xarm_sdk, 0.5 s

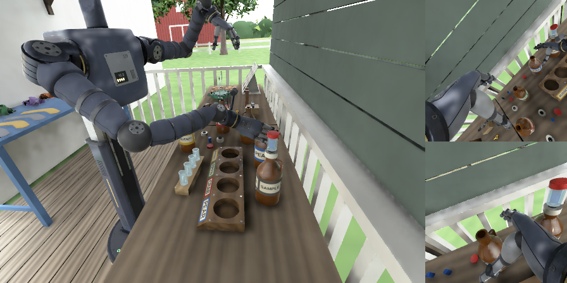R 628 171 208, 24 74 -63, 95 -32 0, 96, tips 15 -29 113, 21 123 113, 4 123 115, -13 124 110, -29 120 89. L 382 425 518, 0 0 -100, -100 0 0, 96, tips 15 12 123, 21 -106 124, 4 -106 125, -13 -107 122, -28 -104 102. Base. Camera 752 -597 583, -37 80 -48, 92 39 -6
right.set_servo_cartesian([628.0, 170.6, 208.1, -179.7, -51.0, 71.3])
right.set_gripper_position(850)
right.move_thumb(14.8, -29.5, 112.9)
right.move_index(21.0, 122.6, 113.1)
right.move_middle(3.9, 123.4, 114.7)
right.move_ring(-12.6, 124.3, 110.3)
right.move_little(-29.0, 119.9, 89.3)
left.set_servo_cartesian([381.7, 424.8, 518.5, 180.0, 0.0, -90.0])
left.set_gripper_position(850)
left.move_thumb(15.0, 12.0, 123.1)
left.move_index(21.1, -105.7, 124.2)
left.move_middle(4.0, -106.2, 125.3)
left.move_ring(-12.6, -106.9, 121.5)
left.move_little(-28.2, -104.4, 102.2)
base.move(0.0, 0.0, 0.0)

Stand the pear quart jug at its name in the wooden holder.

right.set_servo_cartesian([638.9, 203.5, 130.2, -179.8, -51.1, 71.3])
right.move_thumb(14.8, -24.5, 115.9)
right.move_index(20.9, 115.3, 118.4)
right.move_middle(3.9, 116.2, 120.1)
right.move_ring(-12.5, 116.8, 115.7)
right.move_little(-28.0, 116.9, 92.3)
left.set_servo_cartesian([381.8, 424.9, 518.2, 180.0, -0.1, -90.0])
base.move(-0.1, 0.0, 0.0)
